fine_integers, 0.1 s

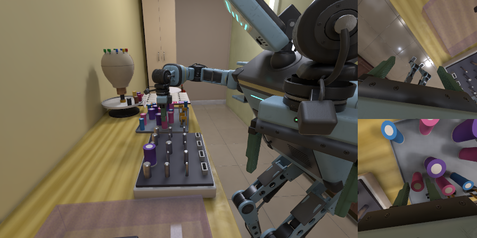R 474 -366 71, 0 0 -100, -29 -96 0, 41. L 404 331 219, 0 0 -100, 47 -88 0, 110. Base. Camera 619 498 414, -23 -90 -38, -97 26 -2
47440,-36644,7062,31022,-4678,-40,4149,40378,33097,21935,-30452,-7685,-75,11000,0,0,0

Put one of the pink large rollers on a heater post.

47397,-36731,6032,31027,-4683,-20,4149,40375,33101,21936,-30453,-7686,-75,11000,10,7,2
